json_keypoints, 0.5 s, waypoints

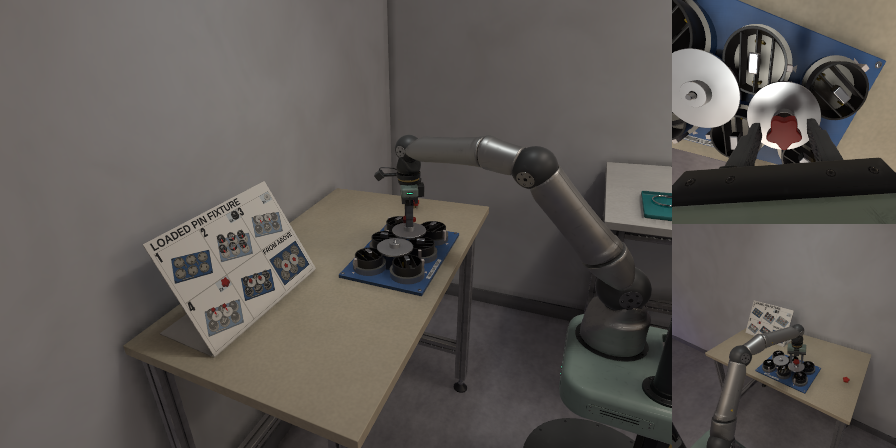R 615 -55 100, 0 0 -100, 41 -91 0, 55. Base. Camera 162 1132 699, 47 -77 -43, -87 -48 -8
{"arm": {"points": [614.1, -55.2, 219.6, 599.2, -21.4, 99.5, 629.9, -89.4, 99.7]}, "base": [0.0, 0.0, 0.000]}

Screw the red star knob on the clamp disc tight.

{"arm": {"points": [614.0, -55.8, 219.9, 577.2, -53.9, 99.8, 651.7, -57.1, 100.0]}, "base": [-0.3, 0.0, 0.000]}
